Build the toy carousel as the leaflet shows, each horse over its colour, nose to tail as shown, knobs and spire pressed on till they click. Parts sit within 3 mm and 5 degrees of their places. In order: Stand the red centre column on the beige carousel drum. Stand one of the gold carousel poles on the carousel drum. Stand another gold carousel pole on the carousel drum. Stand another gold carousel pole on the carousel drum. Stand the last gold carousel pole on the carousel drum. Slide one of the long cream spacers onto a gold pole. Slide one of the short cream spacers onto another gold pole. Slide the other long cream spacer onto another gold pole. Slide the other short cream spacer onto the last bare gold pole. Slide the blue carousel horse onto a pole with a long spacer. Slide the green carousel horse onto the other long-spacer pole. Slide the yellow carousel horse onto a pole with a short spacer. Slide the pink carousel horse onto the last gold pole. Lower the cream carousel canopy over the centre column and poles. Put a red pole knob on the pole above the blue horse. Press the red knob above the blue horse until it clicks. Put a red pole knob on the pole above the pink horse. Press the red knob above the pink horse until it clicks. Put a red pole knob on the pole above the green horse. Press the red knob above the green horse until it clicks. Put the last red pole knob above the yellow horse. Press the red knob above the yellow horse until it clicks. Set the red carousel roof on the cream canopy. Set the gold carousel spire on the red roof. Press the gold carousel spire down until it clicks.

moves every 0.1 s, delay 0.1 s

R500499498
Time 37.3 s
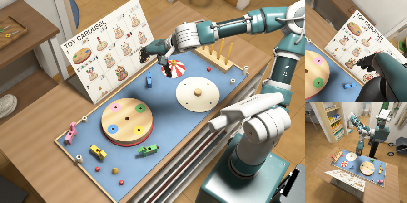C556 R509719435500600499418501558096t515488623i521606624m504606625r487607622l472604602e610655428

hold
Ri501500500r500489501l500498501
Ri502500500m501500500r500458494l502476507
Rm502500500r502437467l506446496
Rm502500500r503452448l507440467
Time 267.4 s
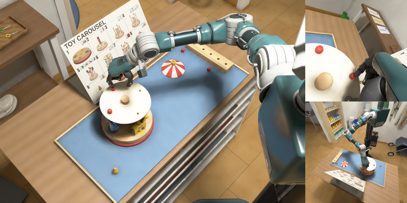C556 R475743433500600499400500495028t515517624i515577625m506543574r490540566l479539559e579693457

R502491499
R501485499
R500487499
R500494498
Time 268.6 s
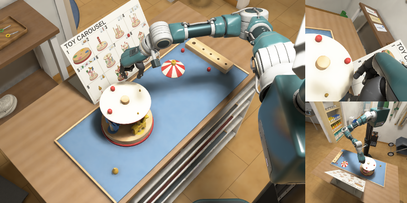C556 R489737442499600499400499496020t515522625i515570626m506543574r490540566l479539559e594689459

R548499528500502500500t500501500i499500500m499500500r500501500l500500501
R548502528500502500500m500500501r500500501
R548506528500502500500
R547510528501502499500i500501500
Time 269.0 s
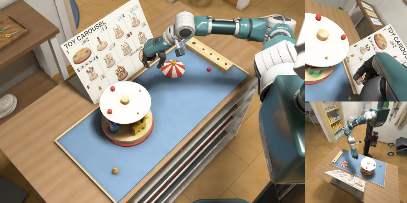C556 R511737456498600499400498500017t515525624i515569626m506543574r490540566l478539560e620692449

R545515527501502499500e530515473
R544519526500502500500e525517471
R542524525500502500500e521510476
R541527524500502500500
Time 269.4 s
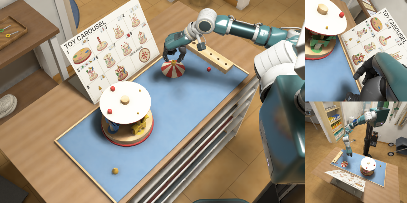C556 R529743467498600499400498502017t515524625i515569626m507543574r490540566l478539560e630697441

R539530523500502500500
R538533522500502499500
R536534521501502500500
R535534521501502500500
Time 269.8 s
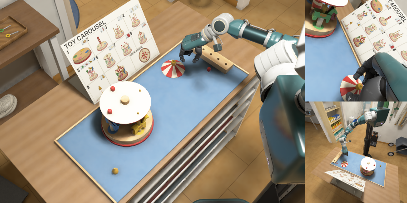C556 R546756478498600499400498505017t515524625i515569626m507543574r490540566l478539560e637699433

R536534521501502500500
R536534521500502500500
R533531519500502500500
R529527517501502499500
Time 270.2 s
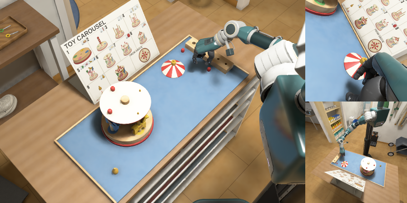C556 R561771488496600499400497508017t515524625i515569626m507543574r490540566l478539560e637703428

R522522513
R516515508
R508507504
R502502500500501500500
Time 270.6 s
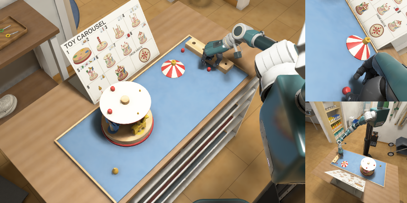C556 R571781494497600500401497510017t515524625i515569626m507543574r490540566l478539560e634706428

hold
hold
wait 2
R498499499
R497499499
